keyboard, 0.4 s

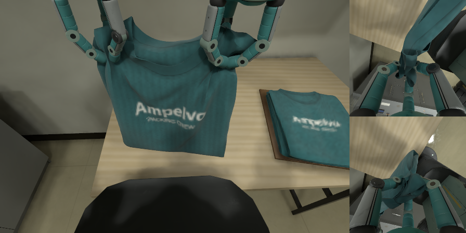R 83 151 245, 0 100 0, 0 0 -100, 2, tips 0 -15 144, 6 4 142, -4 4 141. L -114 152 271, 0 100 0, 82 0 -58, 6, tips 0 10 147, 5 -10 147, -11 -2 147. Base. Head -3 50. Camera 537, 0 77 64, 100 0 0

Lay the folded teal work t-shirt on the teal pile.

R> w1 z22 L> w1 z39 B 0 -127 0.1
